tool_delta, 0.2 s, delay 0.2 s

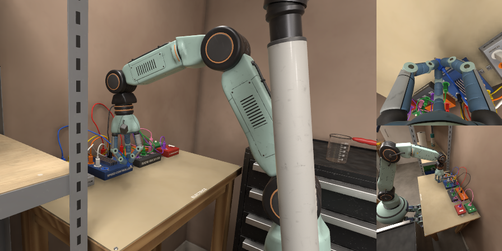R -176 278 786, 12 99 -4, -94 13 31, 7, tips 0 -9 143, 12 5 145, -12 5 145. Base. Camera 356, 1 19 98, 100 -8 0

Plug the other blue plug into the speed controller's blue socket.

R520521486454498528493t500506497i482495490m518495490 B500500500
